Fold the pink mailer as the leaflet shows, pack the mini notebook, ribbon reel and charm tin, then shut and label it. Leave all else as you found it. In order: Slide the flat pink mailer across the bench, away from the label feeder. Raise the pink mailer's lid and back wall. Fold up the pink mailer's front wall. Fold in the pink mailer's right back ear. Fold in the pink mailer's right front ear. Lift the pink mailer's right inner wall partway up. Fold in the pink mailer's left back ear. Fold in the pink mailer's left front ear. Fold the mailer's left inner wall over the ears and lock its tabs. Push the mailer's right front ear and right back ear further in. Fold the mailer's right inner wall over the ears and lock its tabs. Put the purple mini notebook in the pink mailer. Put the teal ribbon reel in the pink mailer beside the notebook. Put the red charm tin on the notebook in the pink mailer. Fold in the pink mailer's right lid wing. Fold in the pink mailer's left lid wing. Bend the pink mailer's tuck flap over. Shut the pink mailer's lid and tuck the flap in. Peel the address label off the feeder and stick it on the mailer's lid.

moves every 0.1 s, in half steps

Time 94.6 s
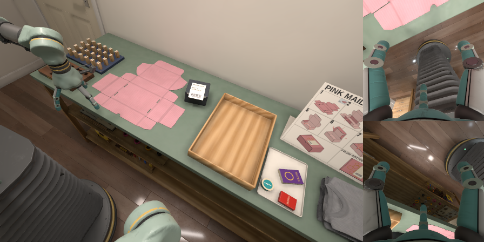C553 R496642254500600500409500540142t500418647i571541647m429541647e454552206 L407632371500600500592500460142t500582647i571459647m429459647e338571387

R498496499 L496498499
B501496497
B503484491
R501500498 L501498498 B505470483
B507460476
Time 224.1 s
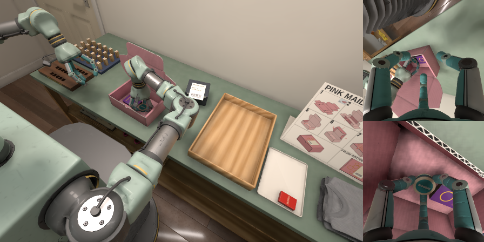C553 R464664392500600500417500556039t500474646i525514646m476514646e511608339 L404629402543587475425550544062t500539646i534481646m466481646e318588383

hold
hold
hold
hold
R503496497
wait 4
Rt500505498i493496497m508496497
Rt500499500i499500500m501500500
Rt500498500i501501500m499501500
Rt500498500i502501500m498501500
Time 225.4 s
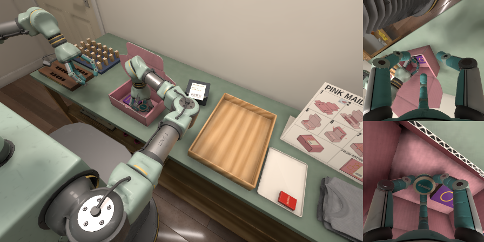C553 R465664392500600500417500556042t500472646i526515647m475514647e511608339 L404629402543587475425550544062t500539646i534481646m466481647e318588383

Rt500497500i503502500m497502500
Rt500492500i507504500m493504500
Rt500486500i511506500m489506500
Ri508505500
hold
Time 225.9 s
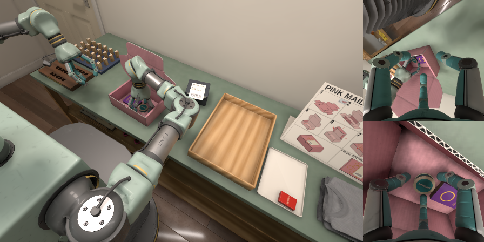C553 R465664392500600500417500556066t500459647i536521647m465520647e511608339 L404629402543587475425550544062t500539646i534481646m466481646e318588383

hold
Rm499501500
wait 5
R501478496
R501440496
R501400496
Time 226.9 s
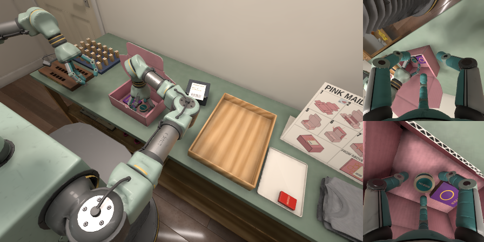C553 R465662392500600500417500556070t500457646i537522647m463522647e512607339 L404629402543587475425550544062t500539646i534481646m466481646e318588383

R502370494
R517366474
R542378443
R577408413
R614444392e618480415
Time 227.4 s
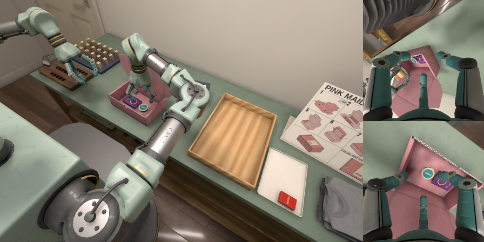C553 R470638386500600501417500556070t500457646i537522647m462522647e519591336 L404629402543587475425550544062t500539646i534481646m466481646e318588383

R641472380
R659488377
R670496375
R676500375498498499500
R682500375
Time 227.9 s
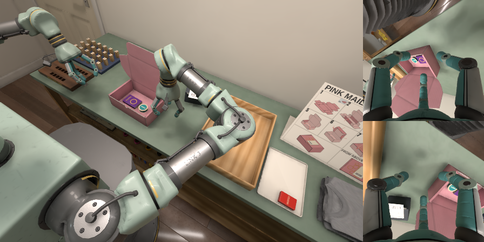C553 R501635363500600501417499556070t500457646i537522647m462522647e546591310 L404629402543587475425550544062t500539646i534481646m466481646e317587383

R687502374
R691502375
R691502375
R692502377
R690502379501498498500
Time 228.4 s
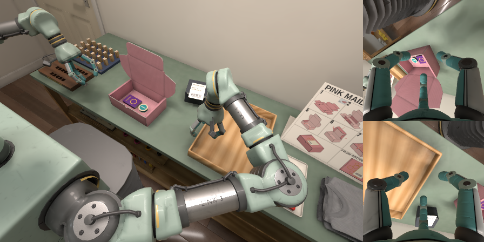C553 R534636342499600500417499555070t500457646i537522647m462522647e560590273 L404629402543587475425550544062t500539646i534481646m466481646e317587383

R687502380
R683502381
R680502384
R675502387498498499500
R667502391
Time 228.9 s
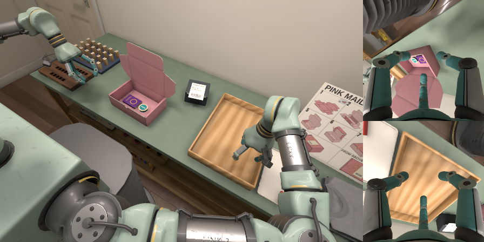C553 R575637317499600501416499554070t500457646i537522647m462522647e561589248 L404629402543587475425550544062t500539646i534481646m466481646e317587383

R660502396
R650502401
R641504407501498498500
R625516419
R602540434
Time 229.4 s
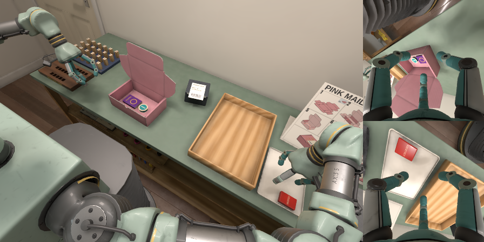C553 R605638298499600501416499554070t500457646i537522647m462522647e560589244 L404629402543587475425550544062t500539646i534481646m466481646e318587383

R574562454
R545576471
R523568485
R508544494
R501520498
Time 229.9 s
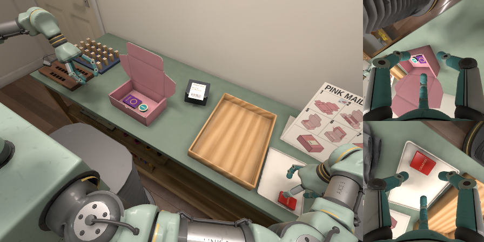C553 R615651291499600500415499553070t500457646i537522647m462522647e561594247 L404629402543587475425550544062t500539646i534481646m466481646e318587383

hold
hold
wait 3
R496496501
hold
R496496501
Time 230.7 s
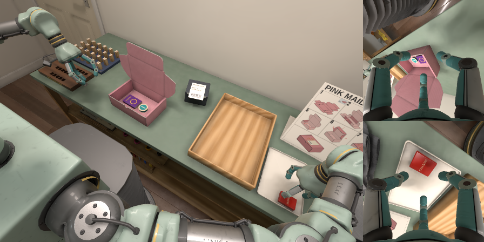C553 R615652292500600500415500553070t500457646i537522647m462522647e561594247 L404629402543587475425550544062t500539646i534481646m466481647e318587383

hold
hold
R506500493504500491500
R516504488508500484500
R523508483513502474500
R525510482514502471500
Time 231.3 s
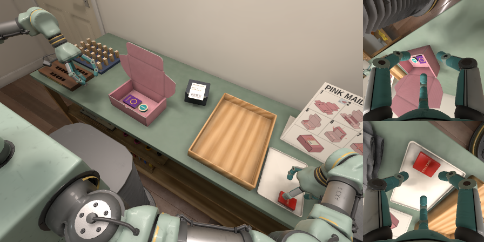C553 R617653291506600504416504553070t500457646i537522647m462522647e560595242 L404629402543587475425550544062t500539646i534481646m466481646e318587383

R523514483514502471500
R518516486512502476500
R513520491508502484500
R508520494
R505520497503500497500
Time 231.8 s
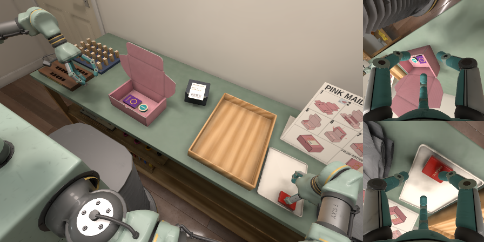C553 R622657289521597510417512555070t500457646i537522647m462522647e558597234 L404629401543587475425550544062t500539646i534481646m466481646e318587383

R501516498
R500510506
R502504517
R505504528
R505504535
